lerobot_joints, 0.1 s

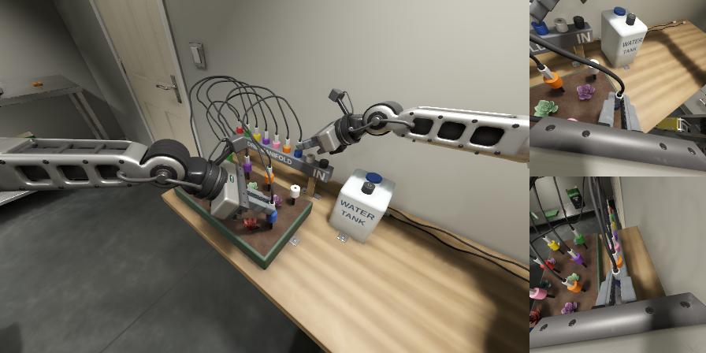R joints 95 47 -101 92 -79 30 -10, 589 -109 167, 52 61 -60, 77 -64 1, 11. L joints 93 46 -102 123 -89 31 -6, 384 -5 138, 14 -76 -64, -98 -18 -1, 12. Torso joints 415. Base. Head 0 40. Camera 123 0 438, 77 0 -64, 0 -100 0
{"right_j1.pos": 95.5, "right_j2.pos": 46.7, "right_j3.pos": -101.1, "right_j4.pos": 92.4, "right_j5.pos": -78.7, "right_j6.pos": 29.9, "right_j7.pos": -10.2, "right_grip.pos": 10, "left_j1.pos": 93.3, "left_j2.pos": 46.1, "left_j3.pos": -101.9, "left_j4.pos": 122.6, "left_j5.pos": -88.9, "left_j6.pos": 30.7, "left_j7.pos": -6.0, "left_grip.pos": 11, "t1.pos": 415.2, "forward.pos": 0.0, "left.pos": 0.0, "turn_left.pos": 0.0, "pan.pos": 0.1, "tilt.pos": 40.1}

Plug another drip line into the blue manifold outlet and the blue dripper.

{"right_j1.pos": 94.6, "right_j2.pos": 45.9, "right_j3.pos": -101.8, "right_j4.pos": 91.4, "right_j5.pos": -78.7, "right_j6.pos": 30.4, "right_j7.pos": -10.4, "right_grip.pos": 0, "left_j1.pos": 92.5, "left_j2.pos": 45.5, "left_j3.pos": -102.5, "left_j4.pos": 121.6, "left_j5.pos": -88.9, "left_j6.pos": 31.0, "left_j7.pos": -6.6, "left_grip.pos": 0, "t1.pos": 414.1, "forward.pos": 0.1, "left.pos": 0.0, "turn_left.pos": 0.0, "pan.pos": 0.2, "tilt.pos": 40.1}
